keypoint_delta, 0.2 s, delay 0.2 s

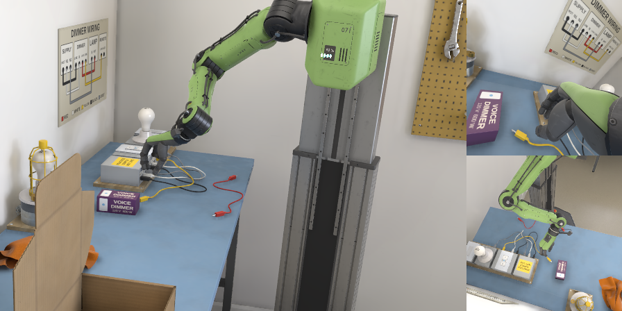R -198 598 1729, -22 98 -2, -78 -16 60, 22, tips 15 28 125, 24 65 126, 7 65 125, -10 40 66. Base. Camera 701, 3 30 95, 100 -9 0

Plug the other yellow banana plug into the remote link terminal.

R496516501510502496503502502t500500500i500500500m500500500r500500500
